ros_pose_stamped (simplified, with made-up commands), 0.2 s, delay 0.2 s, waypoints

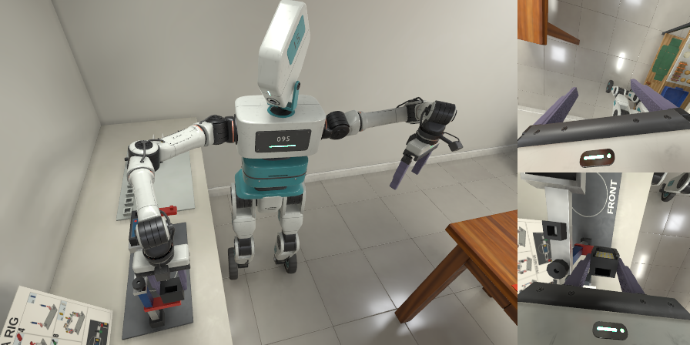R 561 -386 217, 0 -1 -100, -8 100 -1, 58. L 316 415 348, 0 0 -100, 48 -88 0, 128. Base. Camera 948 -221 989, -73 13 -67, 13 99 4
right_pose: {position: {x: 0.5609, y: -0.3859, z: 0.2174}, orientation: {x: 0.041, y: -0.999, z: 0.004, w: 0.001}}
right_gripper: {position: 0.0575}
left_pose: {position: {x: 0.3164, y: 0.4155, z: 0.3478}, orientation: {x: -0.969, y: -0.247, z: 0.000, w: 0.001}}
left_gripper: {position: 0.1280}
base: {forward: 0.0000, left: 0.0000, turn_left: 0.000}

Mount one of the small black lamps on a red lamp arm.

right_pose: {position: {x: 0.5674, y: -0.3899, z: 0.1955}, orientation: {x: 0.037, y: -0.999, z: 0.003, w: 0.000}}
right_gripper: {position: 0.0475}
left_pose: {position: {x: 0.3148, y: 0.4163, z: 0.3480}, orientation: {x: -0.969, y: -0.247, z: 0.000, w: 0.001}}
base: {forward: -0.0001, left: 0.0000, turn_left: 0.000}
